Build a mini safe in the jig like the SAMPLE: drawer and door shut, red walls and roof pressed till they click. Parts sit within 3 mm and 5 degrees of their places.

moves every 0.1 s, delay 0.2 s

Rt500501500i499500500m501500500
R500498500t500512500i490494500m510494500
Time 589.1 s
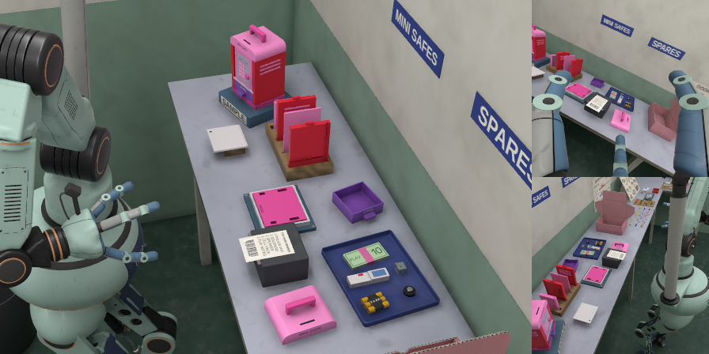C542 R437734483586507550549514414142t500418647i571541647m429541647e398653488

R500495500
R500495500t500510499i491495499m509495499
Rt500507499i491495499m509495499
R500500500t500506500i490495500m510495500
Rt500505500i490494500m510494500
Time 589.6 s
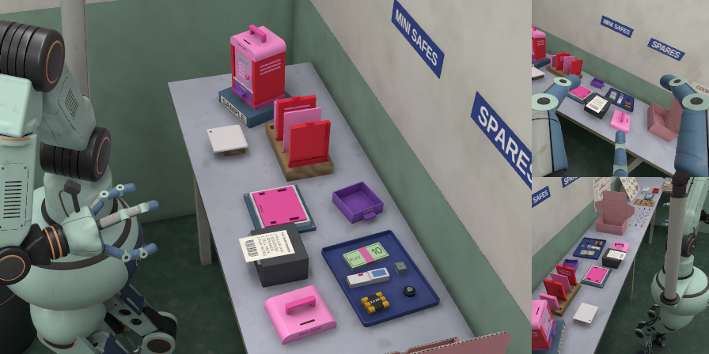C542 R437733483586507550549514414123t500430647i560535647m440535647e398652489

Rt500506500i489494500m511494500
Rt500507500i490494500m510494500 B499500500
Rt500508500i490494500m510494500 B490502500
Rt500509500i490494500m510494500 B476504500
Rt500509500i490494500m510494500 B461506500
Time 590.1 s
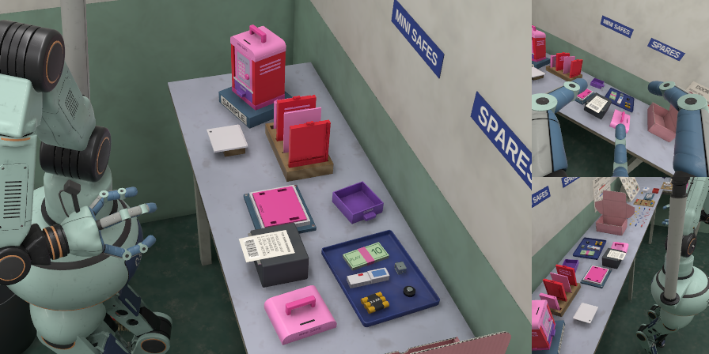C542 R437733483586507550549514414091t500441646i544525647m456525647e398652489

Rt500509500i490494500m510494500 B451508500
Rt500511500i490494500m510494500 B446509500
Rt500512500i490494500m510494500 B447509500
Rt500512500i489494500m510494500 B453508500
Rt500512500i495497500m505497500 B466506499
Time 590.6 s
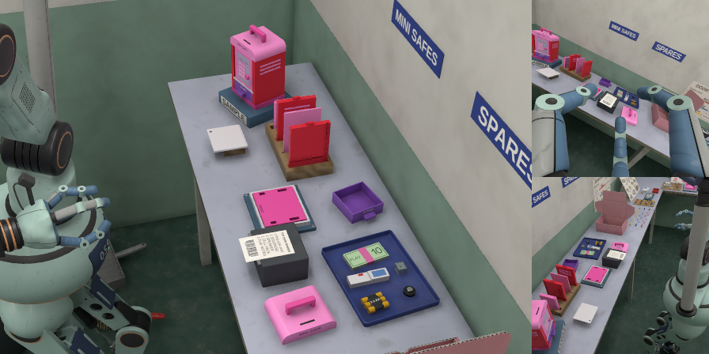C542 R413733488586507551549514414058t500457647i529517647m471517647e377652494

Rt500512500i495497500m505497500 B480504499
Rt500506500i499499500m501499500
Rt500508497i486492494m514492494
Rt500503500i499499500m501499500
Rt500508498i491495496m509495496
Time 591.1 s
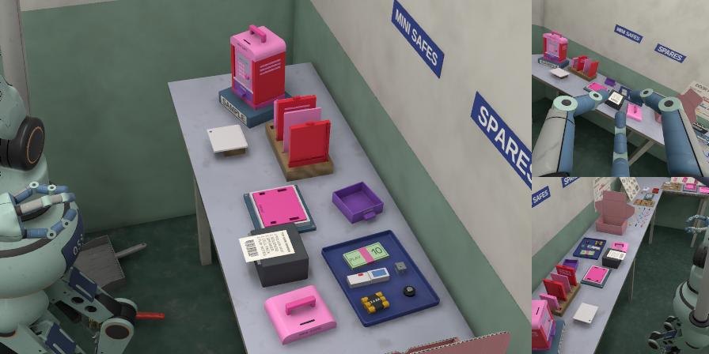C542 R399733491586507550549514414034t500473647i521512647m479512647e361652498

Rt500500501i506503502m495503502
Rt500500501
hold
hold
Ri501501501m499501501
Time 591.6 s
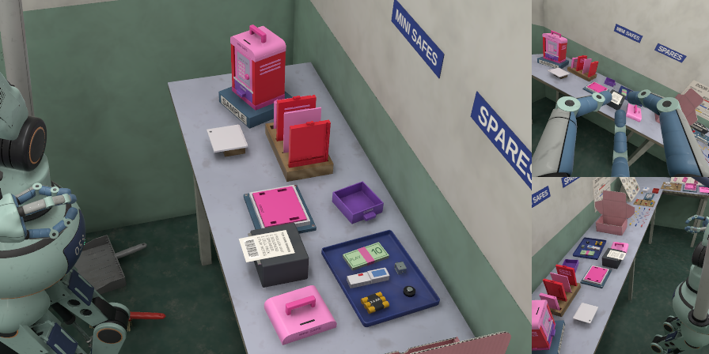C542 R400733491586507550549514414027t500477646i518510646m482510646e362652497

hold
R504501502499498501500
R511504507496494502500
R521508513493489503500
R532513519490484504500
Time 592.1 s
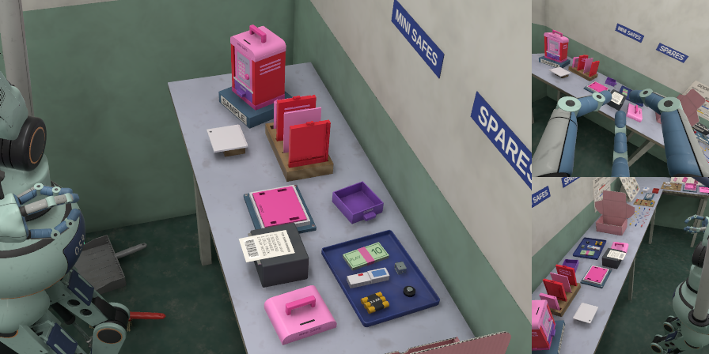C542 R401733492585509552551513415030t500477647i520512647m480512647e362652498

R540515524487480505500
R544516527485478505500
R546517529483476504500
R546518529483476502500
R546518529484477501500
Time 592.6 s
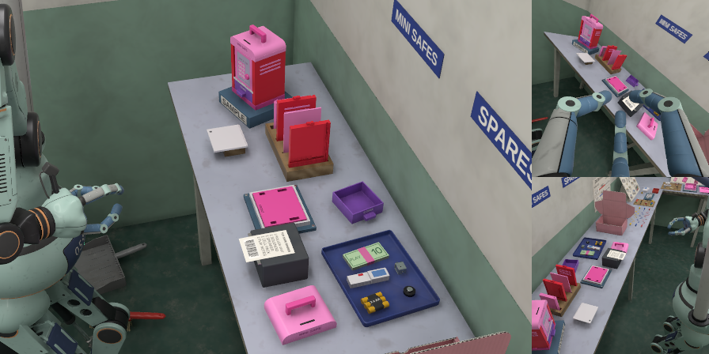C542 R420742505560529574577501437030t500477647i520512647m480512647e377651504

R546517529483477500500
R546517530483476499500
R547518530483476497500
R547518530483476496500
R546518530484476494500
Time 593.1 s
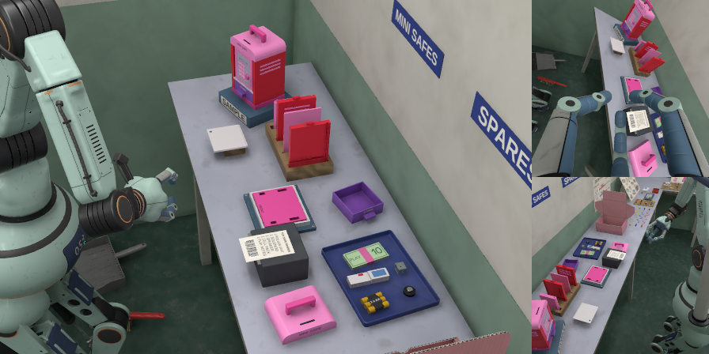C542 R444752521523554581597488481030t500477647i520512647m480512647e392652514

R546518531484475493500
R545518531484475492500
R545518531485475491500
R545518531486475490500
R544518531486475489500
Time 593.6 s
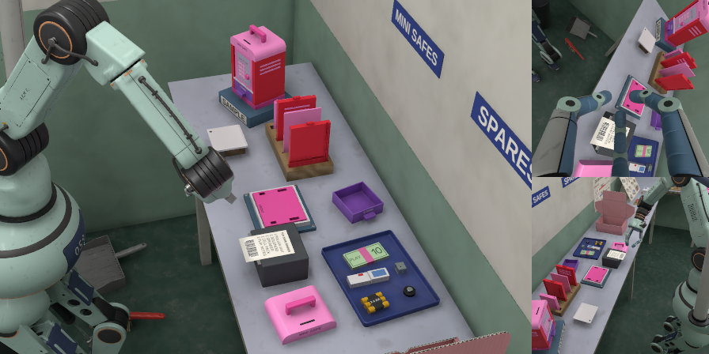C542 R467762538495575566592477533030t500477646i520512647m480512647e409658522

R545519531486475488500
R544519531487475487500
R544519531488475486500
R543519530489475485500
R543519531490474484500
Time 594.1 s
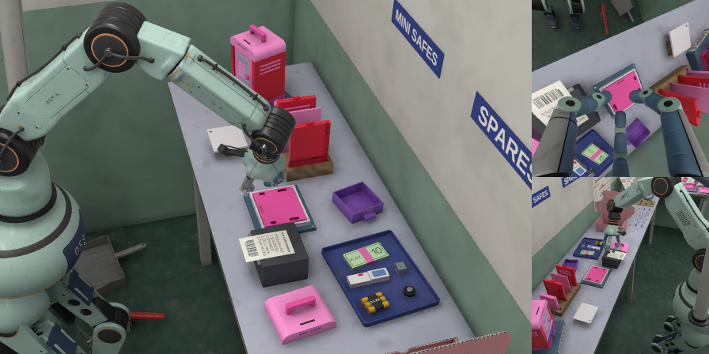C542 R489772552487590542563475573030t500477646i520512647m480512647e425669534

R543519530491474484500
R543520530491475483500
R543520530492475482500
R543519529493475481500
R544520529493474480500
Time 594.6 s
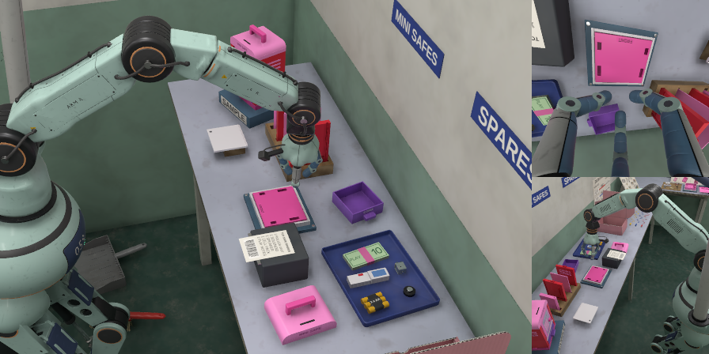C542 R515783571500598520509481598030t500477646i520512647m480512647e436683548

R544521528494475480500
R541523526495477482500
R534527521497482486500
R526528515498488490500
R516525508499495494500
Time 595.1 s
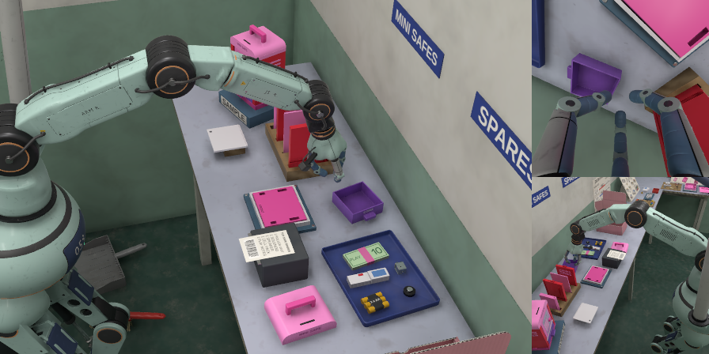C542 R536793585523596515463495593030t500477646i520512647m480512647e444700558

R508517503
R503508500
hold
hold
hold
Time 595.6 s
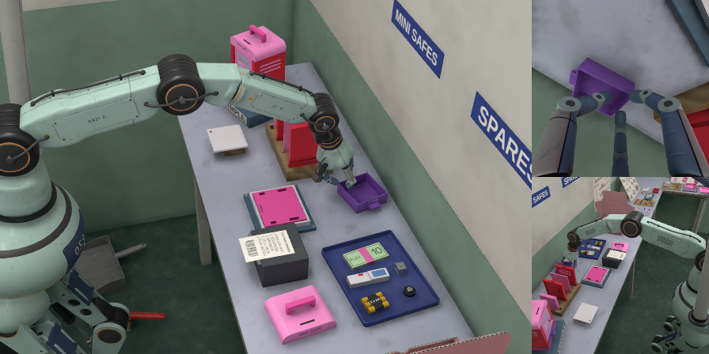C542 R545803590530594516453500588030t500477646i520512647m480512647e447712561

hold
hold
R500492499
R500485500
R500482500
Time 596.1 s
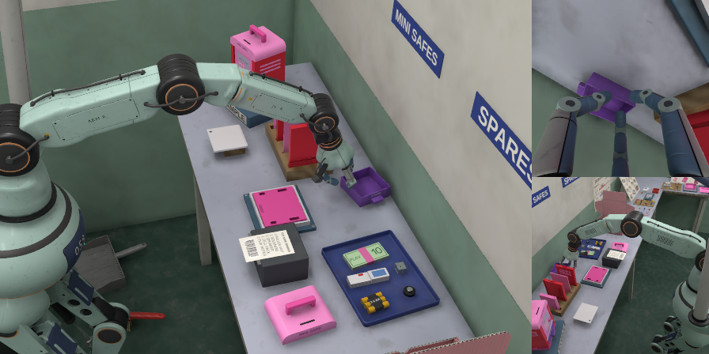C542 R545804590530594516453500588030t500477646i520512647m480512647e447712561

R500485500
R500491500
hold
hold
hold
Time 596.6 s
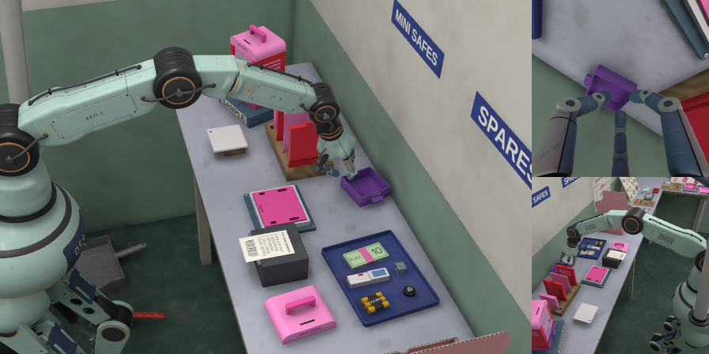C542 R545796590530594516453500588030t500477646i520512647m480512647e446708561

B502502500
B508509500
B514515500
B516518500
B513514500
hold
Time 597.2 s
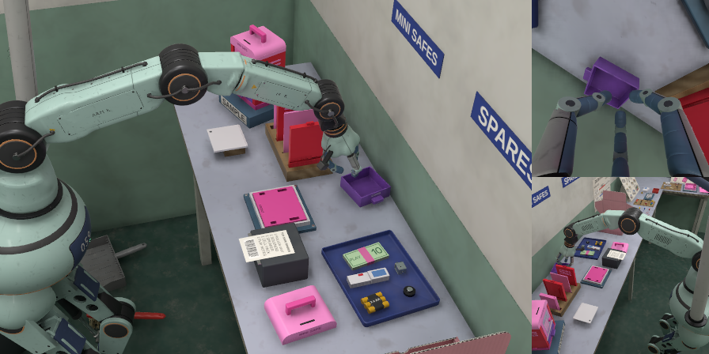C542 R548796593530594516453500588030t500477646i520512647m480512647e450708564

hold
hold
hold
hold
hold
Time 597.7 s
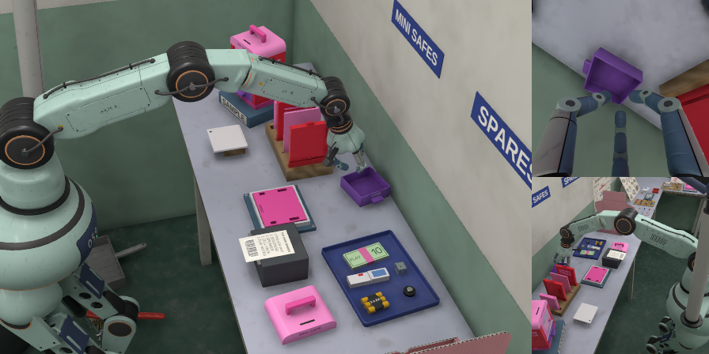C542 R551796596530594516453500588030t500477646i520512647m480512647e453708567

hold
R500505504
R501511508
R501514510500500501500
R501513509
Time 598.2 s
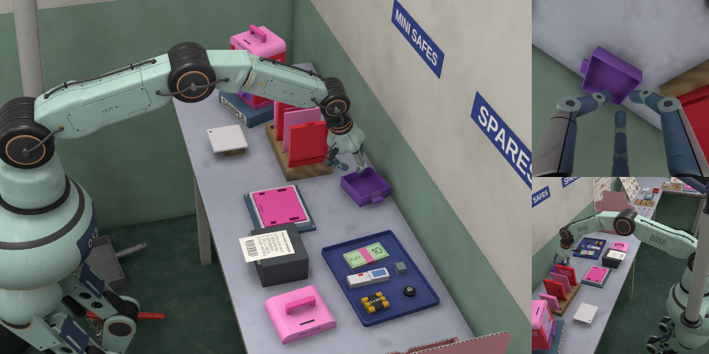C542 R551798598530594516453500588030t500477646i520512647m480512647e453709567

R502513509501500500500
R502515509
R503516508
R504516505
R504515503
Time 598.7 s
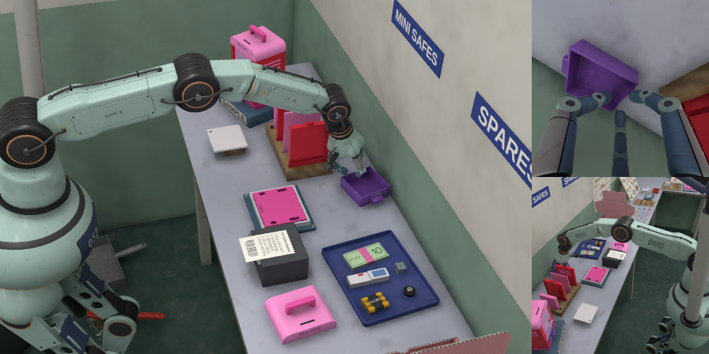C542 R552805603529594516453499588030t500477646i520512647m480512647e455717570

R504512502
R502507501
R501503501
hold
R500500500
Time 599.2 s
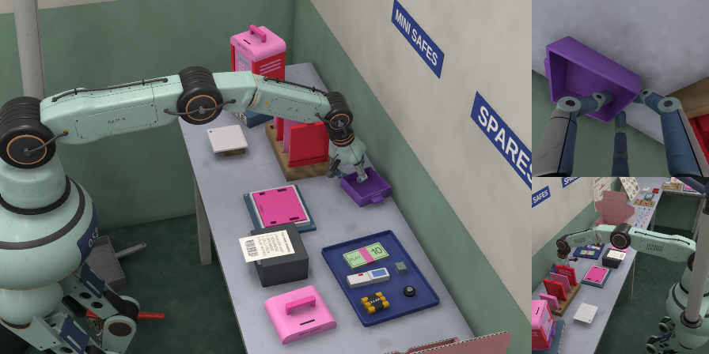C542 R554811604529594516453499588030t500477646i520512647m480512647e456726571

Rt500505500i495497500m505497500
hold
Rt500505500i495497500m505497500
Rt500505500i495497500m505497500
Rt500505500i495497500m505497500
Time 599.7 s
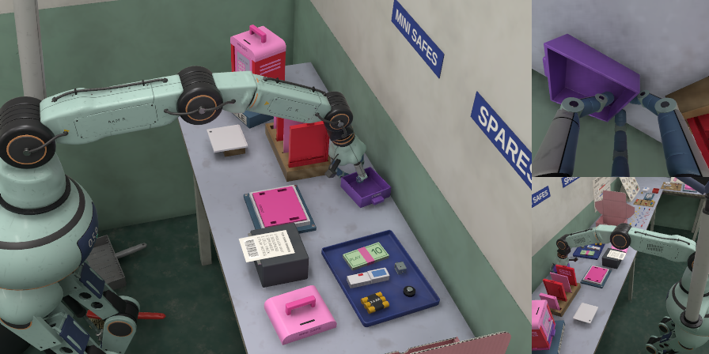C542 R554811604529594517453499588022t500481647i516510647m484510647e456726571

Rt500505500i495497500m505497500
Rt500505500i495497499m505497499
Rt500505500i495497499m505497499
Rt500505500i495497500m505497500
Rt500500499i500499500m505497500
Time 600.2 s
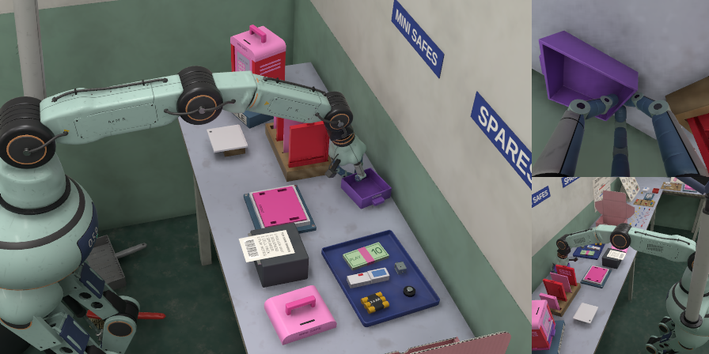C542 R554811604529594517453499588007t500488647i510506647m490506647e456726571

Rt500502499i499499499m502498499
Rt500517490i482489486m518488486
Rt500530480i467481469m531481469
Rt500537470i461477455m538476454
hold
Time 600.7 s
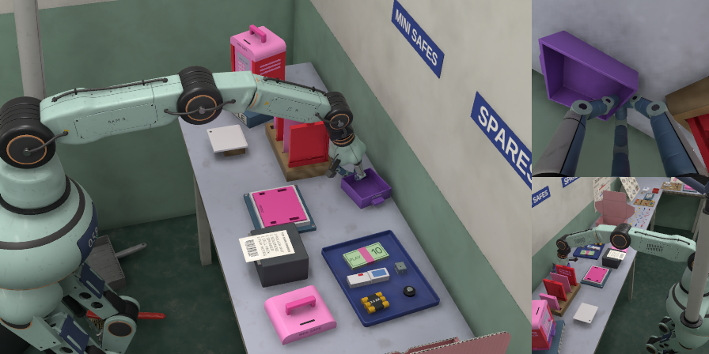C542 R554811604529594517453499588000t500491646i506504645m495504646e456726571

Rt500534472
hold
hold
R500491499
R500481499500501500500
R497475496500506502500
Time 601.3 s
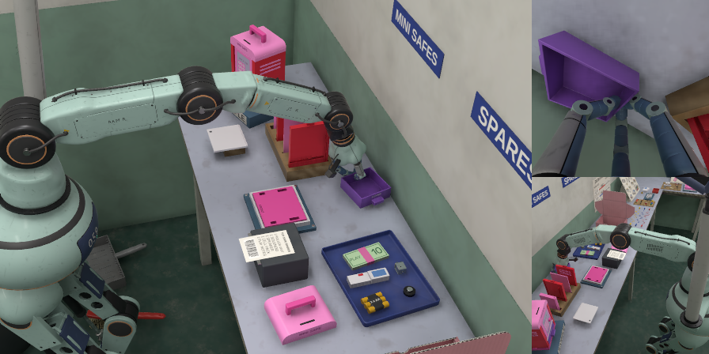C542 R554811604529594517453499588000t500492645i505504645m496504645e456726571

R490477493500512504500
R482482488500523507500
R474489483499532509500
R470493480498537509500
R469494478498539508500
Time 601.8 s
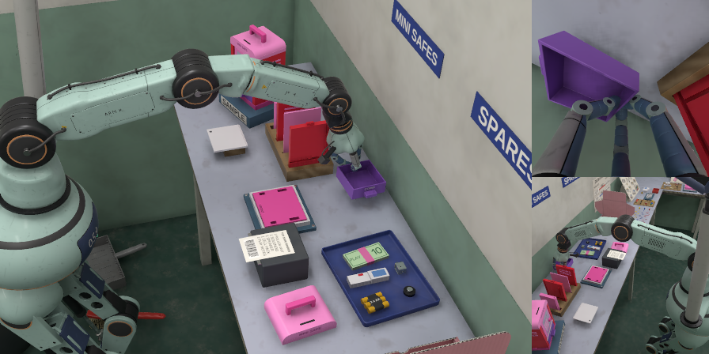C542 R550801601527596511471497596000t500492645i505504645m496504645e454713571

R469494478497540506500
R469494478496540505500
R468493479495540502500
R468494479493540500500
R468494478493540498500
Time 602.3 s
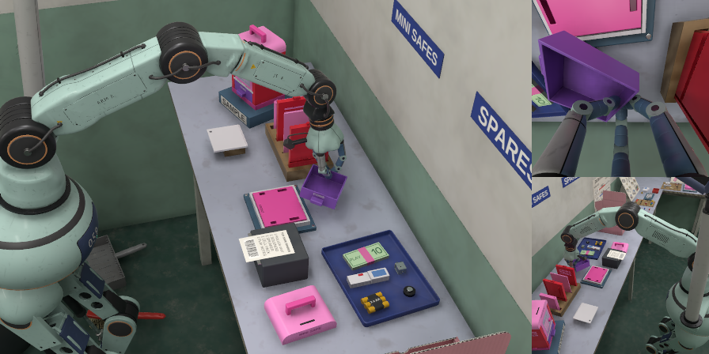C542 R533797588517598492542500591000t500492645i505504645m496504645e448697570

R469495479493539497500
R473497481493534496500
R478501484494527495500
R486509490496517497500
R493515496498507499500
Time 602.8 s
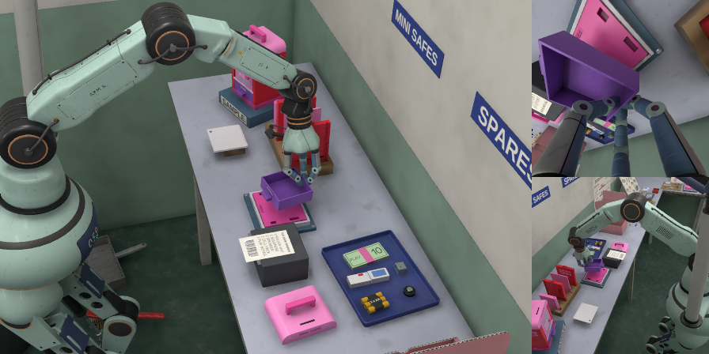C542 R516794577509596472591503541000t500492645i505504645m496504645e442686570

R498512499
hold
hold
hold
hold
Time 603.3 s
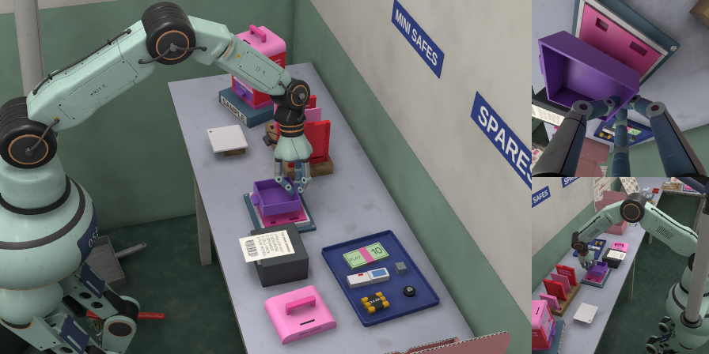C542 R513798574508594467597501526000t500492645i505504645m496504645e443687571

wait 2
R500504502500501499500
R500509505500501498500
R500512506500500498500
R500511505
R500509502500500499500
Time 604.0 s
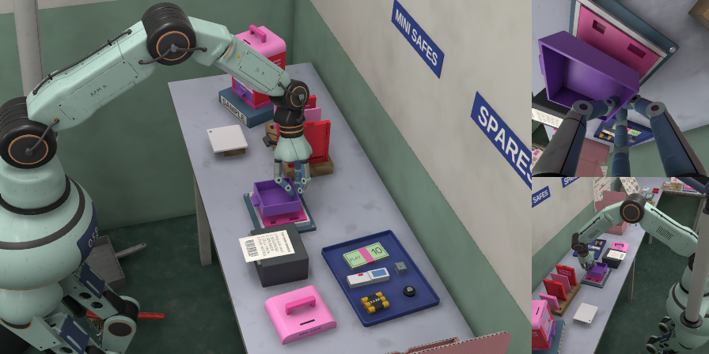C542 R513800575509594467597500525000t500492645i505504645m496504645e443688571

R500507500
R500504500
hold
hold
hold
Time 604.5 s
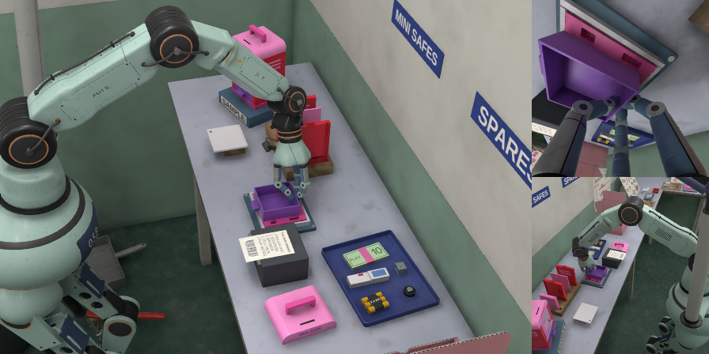C542 R513805576510594467597498526000t500492645i505504645m496504645e444690572

Rt500519488i477486482m523486481
Rt500501500i499500500m501500500
Rt500498500i502501500m498501500
Rt500496500i503502500m497501500
Rt500493499i506502499m493503499
Rt500492500i506502501m493502500
Rt500495500i506502501m493502500
Rt500499501m496501501
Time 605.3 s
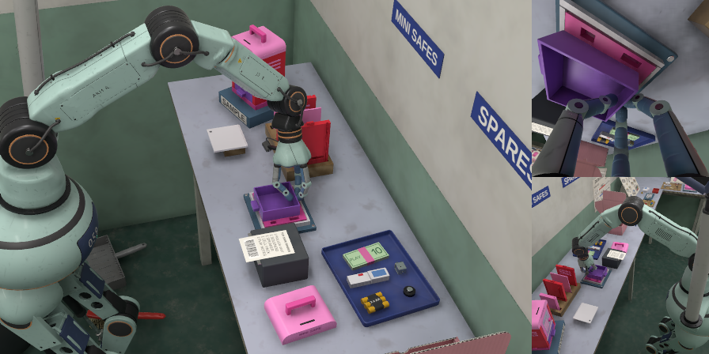C542 R513805576510594467597498526010t500485646i510507645m490507646e444690572

hold
hold
R499491503t500490500i510505500m490505500
R498480507500501499500t500489500
R499468513502506497500
R500461519505512494500
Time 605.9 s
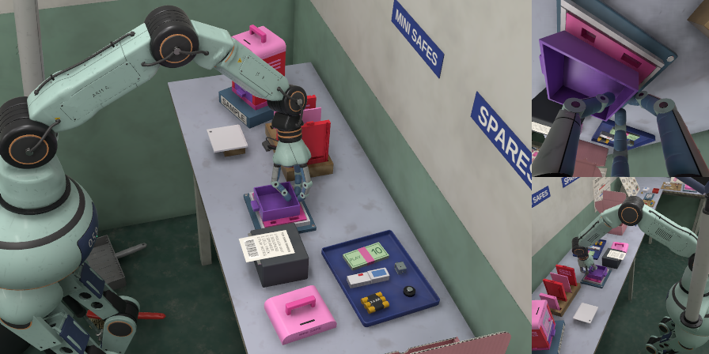C542 R513803576510594467597498525022t500481647i516509646m484510647e444689573

R501456525508518491500
R500455530510524489500
R498458535512528488500
R496462539514530487500
R494468542516531488500
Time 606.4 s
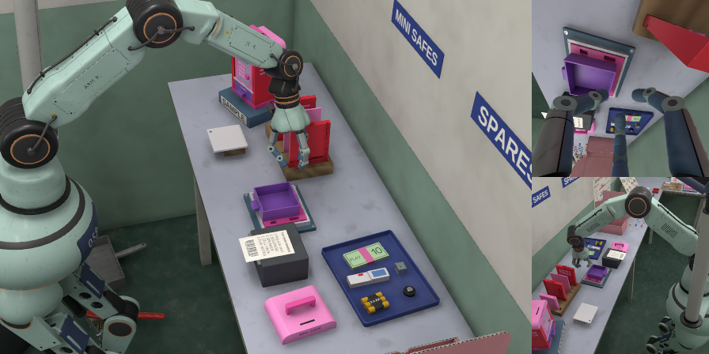C542 R512782588515595474599484498040t500472647i524514646m476514646e435678573

R492474546518533490500
R492480550519534491500
R493486552520534492500
R495490553520533494500
R498494552520531496500
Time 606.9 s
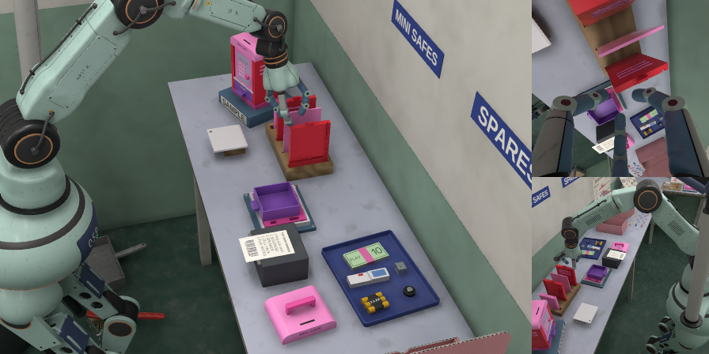C542 R509766612526596492573475437040t500472647i524514646m476514646e426669577

R503504544518526497500
R507513534514519498500
R508518519508510499500
R507518507
R504511501
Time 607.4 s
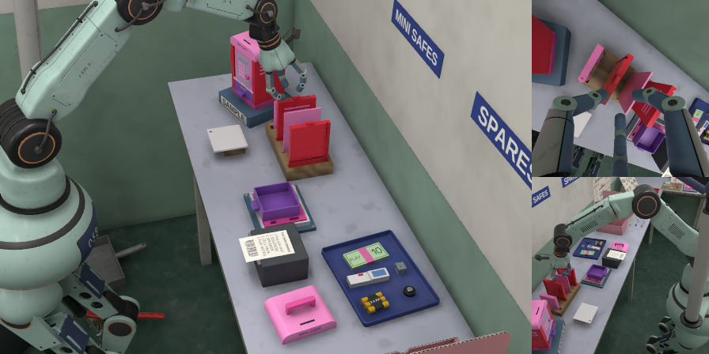C542 R509765638533594508529498404040t500472647i524514646m476514646e425673585

R501504499500500500500
R500500499
hold
hold
R502507501t500505500i496498500m504498500
R505514501499500500500
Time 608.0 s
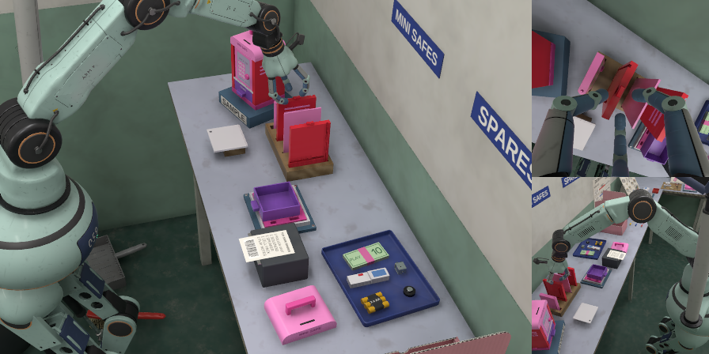C542 R511770640533594509527500404040t500472647i524514646m476514646e427676586

R507519501t500505500m504498500
R507519502t500505500i496498500m504498500
R506517502t500505500m504498500
R506515501499500499500t500505500i496498500m504498500
R503509501t500505500i496498500m504498500
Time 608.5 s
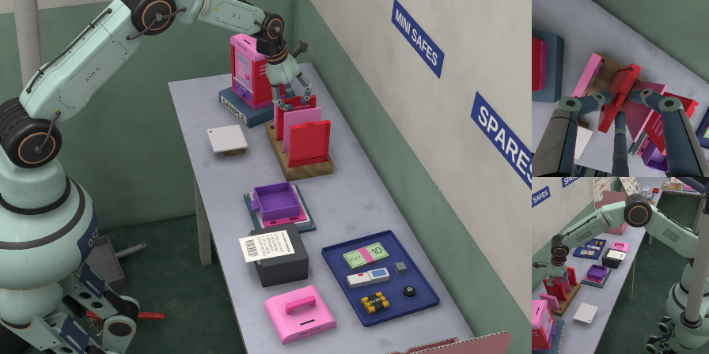C542 R513778641533594508527499404030t500478647i520511646m480511646e430681588

Rt500505500i496498500m504498500
R500500500t500500499i496497500m500499500
Rt500499499i496497500m499500500
Ri495496499
Ri495496500
Ri495496500
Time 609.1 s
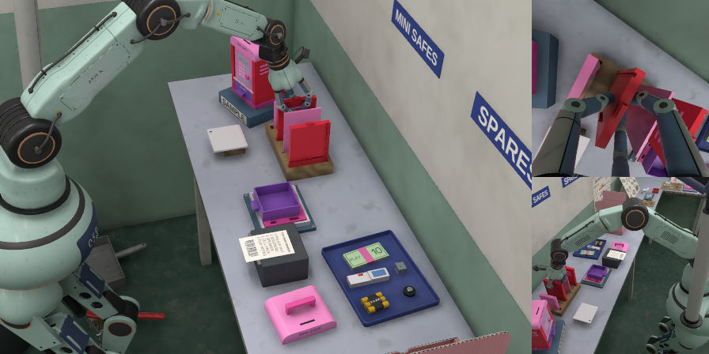C542 R515781641534594508527498404021t500481647i515509647m483510647e432684590

Ri495496500
Rt500501500i496497499
Rt500515493i481488487m518489490
R500499500t500529483i467480470m534480474
R500491500t500537472i461475454m539477460
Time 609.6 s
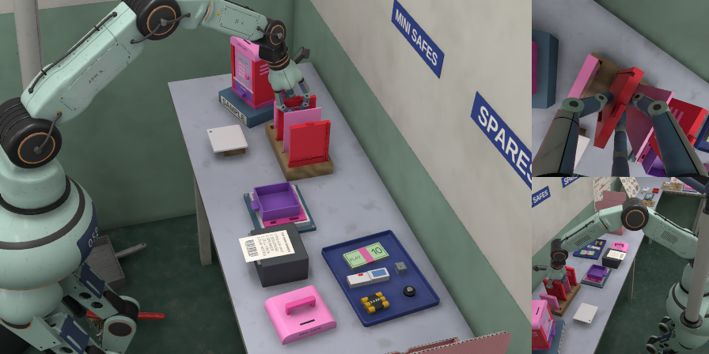C542 R515781641534594508527498404019t500480647i510507648m483510647e432684590

R500481500t500537473i467475460m531479468
R500472500i468474461m532479465
R501464500m532478466
R503456500500500501500
R503449499500499502500
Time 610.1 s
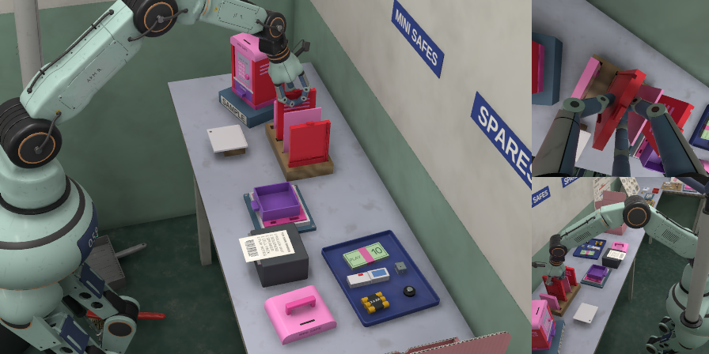C542 R515774641534594508527498404007t500484645i503507644m493507642e430681588

R501448493500499502500i469473462
R498448487500499502500
R494453477500499501500
R490461467501499501500
R488472457t499535474i470472462
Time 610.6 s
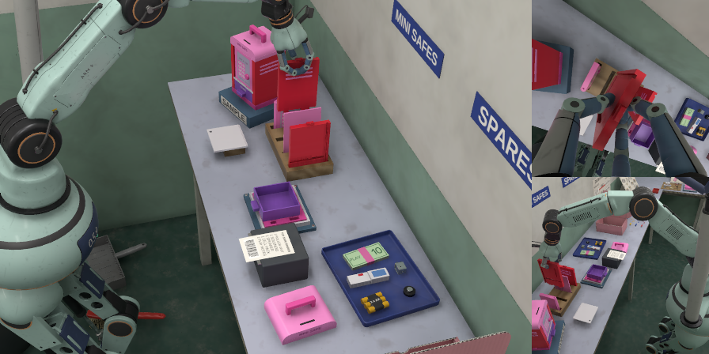C542 R515748638531595508528499404006t500483645i503507644m493507642e426673584

R487484451
R489496449
R491505448
R493512447499501500500t499536474i470471462
R494516449499501499500
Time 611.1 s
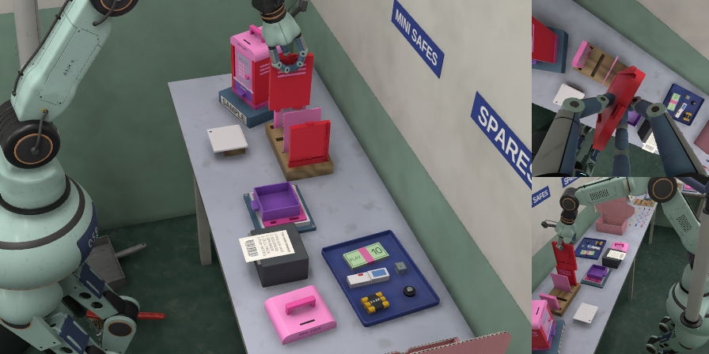C542 R509735615531595510529501404006t500483645i503506644m493507642e415658569

R495520450t499536474i471471463m532479466
R497523451
R499526451500501500500
R499528452499501499500t499536473i471470463
R500530453t499536473
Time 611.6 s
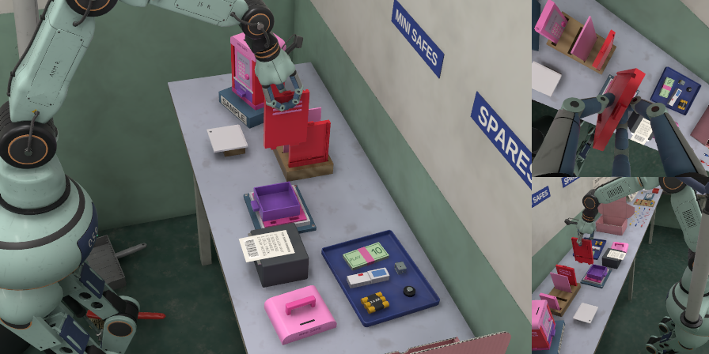C542 R507743590532594509528500404006t500483645i503506644m494507642e410653557

R500531455t499536473i472470464
R501531459499501499500t499536473
R501530466t499536473
R500525479t500535475i465476458
R500520492
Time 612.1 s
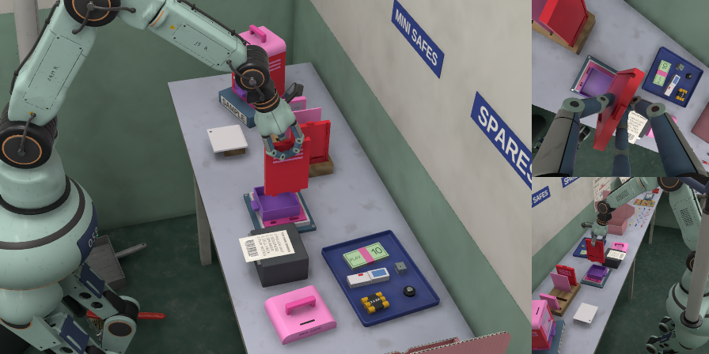C542 R507759564533594509528499404006t500483645i503506644m494507642e414655550

R500511499
hold
hold
R500499500
hold
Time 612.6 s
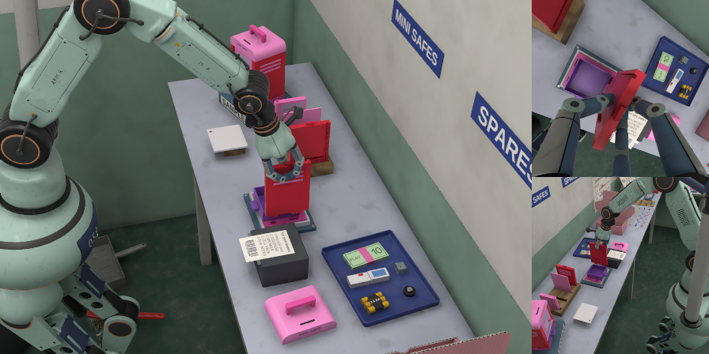C542 R507770557534594508527498404006t500483645i503507644m493507642e418657549

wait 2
R500505502500499501500
R499511504499498501500
R499512505
R499511504
R499510501
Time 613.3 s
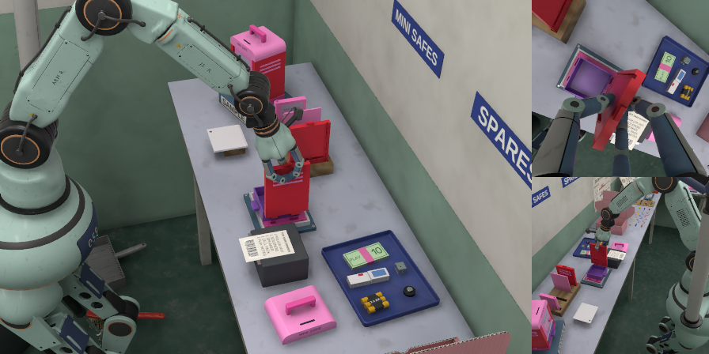C542 R507772557533594508529498404006t500483645i503507644m493507642e419658549

R500509500
R500509500
R499509500
R500509500
R500508500
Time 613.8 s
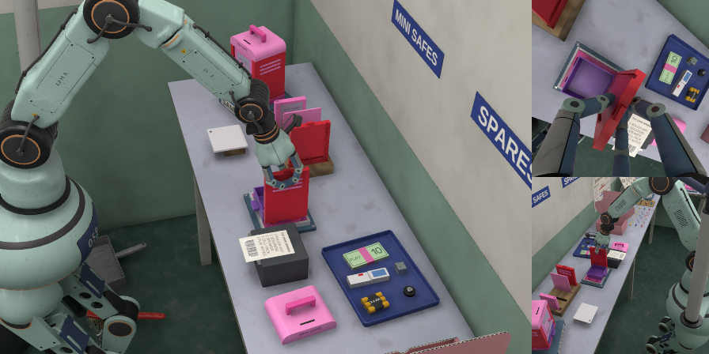C542 R507777558533594507529498404006t500483645i503507644m493507642e422660550

R499509500
R499511500
R500511500
hold
Ri466475459
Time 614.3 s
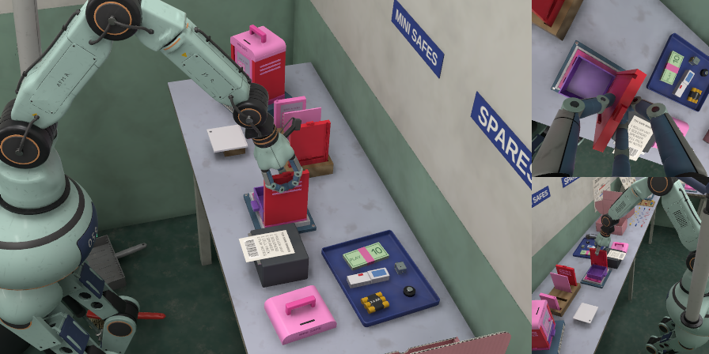C542 R507779559534594508529498404006t500484645i503507644m494507642e423661550

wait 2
R500507500t500519490i479485483m518487486
R500504500t500501500i499500500m501500500
R500501500t500498500i501501500m499501500
R500500500t500496500i503501500m497502500
R501499500t500493500i511504500m494502501
Rt500492501i513504501m491502503
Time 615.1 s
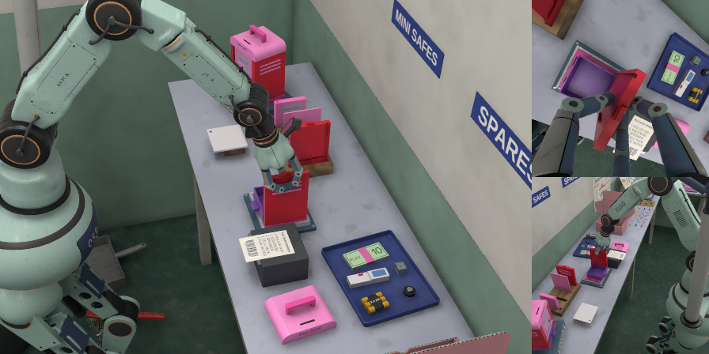C542 R507779559533594508529498404011t500481645i505509645m492509643e423661550

Rt500495501i513503501m491502503
Rt500501501i508501501m493502502
R499499499t500498500i507502501m492503501
R497492499t500498500i505502501
R494482499
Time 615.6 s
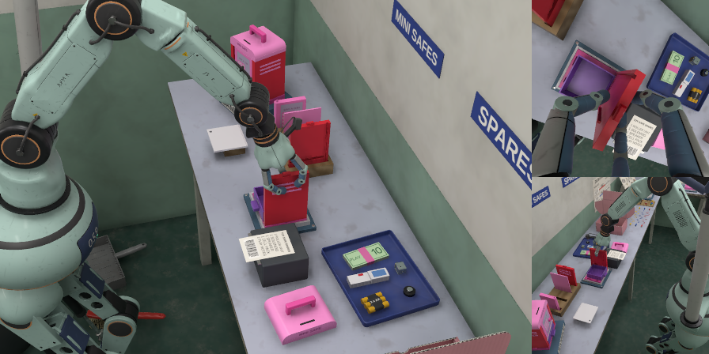C542 R507779559533594507529498404031t500475646i520512646m481512646e423661550

R491473500
R491468505500500501500
R497471522501499501500
R504479539
R510489549501500501500
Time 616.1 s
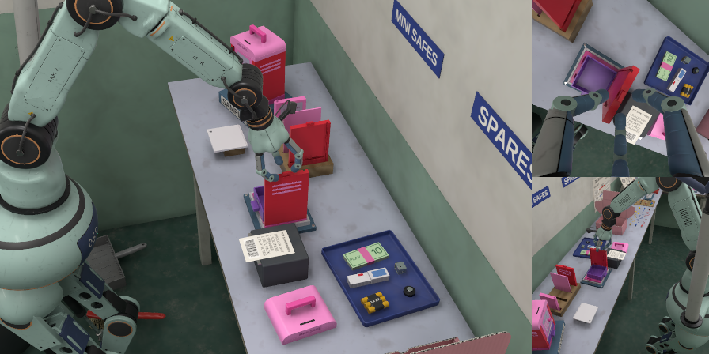C542 R503766560533594508529498404039t500472646i524514647m476514646e415655550

R513496552
R514501552500501500500
R515501552
R515500553501501499500
R515502551
